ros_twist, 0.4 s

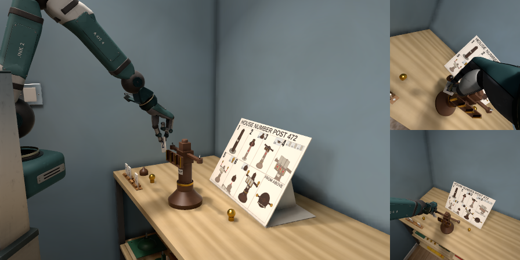R 398 -319 1042, 3 4 -100, 65 -76 -1, 0, tips 15 40 124, 16 55 125, 6 45 63. Base. Camera -612 -610 1278, 97 16 -19, 17 -99 0

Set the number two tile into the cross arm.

twist: {linear: {x: -0.016, y: -0.010, z: 0.005}, angular: {x: -0.05, y: -0.04, z: -0.03}}
gripper: {position: 0.000}
thumb: {thumb_x: 0.000, thumb_y: 0.000, thumb_z: 0.000}
index: {index_x: 0.000, index_y: 0.000, index_z: 0.000}
middle: {middle_x: 0.000, middle_y: 0.000, middle_z: 0.000}
cmd_vel: {linear: {x: 0.000, y: 0.000}, angular: {z: 0.000}}
